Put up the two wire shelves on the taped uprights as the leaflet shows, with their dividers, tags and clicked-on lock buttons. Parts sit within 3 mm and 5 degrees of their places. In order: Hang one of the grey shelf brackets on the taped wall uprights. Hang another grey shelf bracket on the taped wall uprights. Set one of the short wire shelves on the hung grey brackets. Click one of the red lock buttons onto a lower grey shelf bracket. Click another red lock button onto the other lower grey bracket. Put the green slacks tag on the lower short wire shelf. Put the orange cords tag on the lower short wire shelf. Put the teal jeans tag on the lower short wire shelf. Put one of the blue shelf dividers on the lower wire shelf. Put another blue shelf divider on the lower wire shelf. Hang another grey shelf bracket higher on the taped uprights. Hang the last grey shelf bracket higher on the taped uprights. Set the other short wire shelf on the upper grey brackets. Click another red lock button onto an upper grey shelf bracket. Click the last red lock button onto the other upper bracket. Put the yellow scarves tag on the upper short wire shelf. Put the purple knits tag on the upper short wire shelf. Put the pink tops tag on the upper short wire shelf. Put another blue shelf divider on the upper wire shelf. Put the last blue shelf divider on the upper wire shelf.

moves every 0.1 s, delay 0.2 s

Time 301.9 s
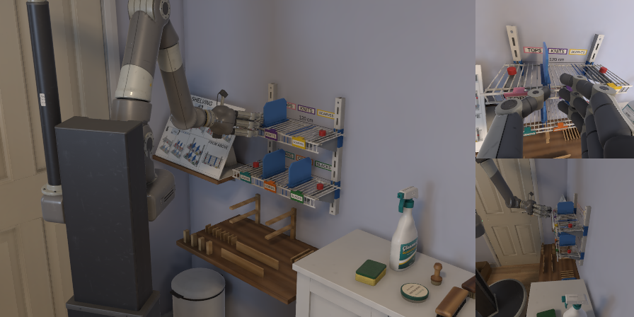C519 R511652753584527548551494414015t500480676i530518678m500518678r470518678e436540687

R516547480495503504500
R519546479495501504500
R521545478496500504500
R521544478497499504500
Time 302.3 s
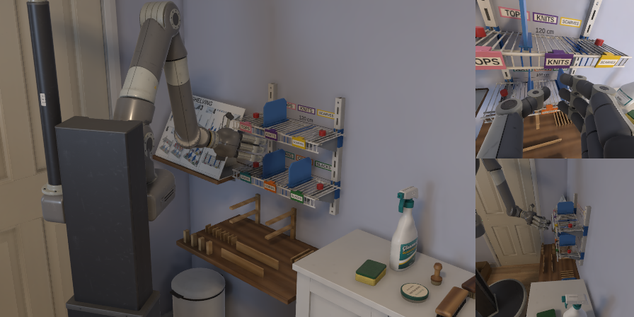C519 R519673744584535543548490413015t500480676i530518678m500518678r470518678e444550701

R520544479498498504500
R520545477498498504500
R520545477499498503500
R519545478500498502500
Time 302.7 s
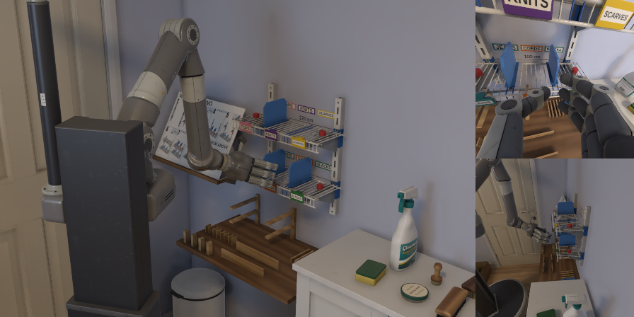C519 R526690735581540543551490414015t500480676i530518678m500518678r470518678e458565709

R519545478501499502500
R520545478502499501500
R520546480502499500500
R521547482502499500500
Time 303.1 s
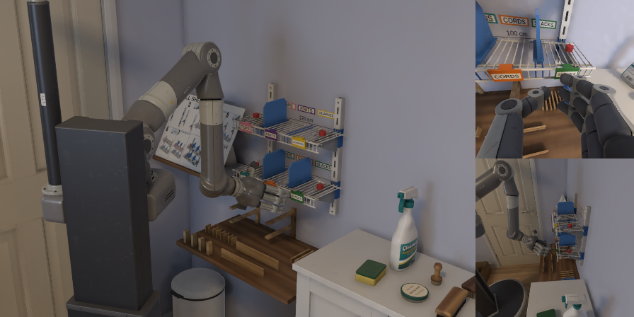C519 R535710726579541546552493415015t500480676i530518678m500518678r470518678e474585714

R522546484503499499500
R522546484504500498500
R521547484505501497500
R520548485505501495500
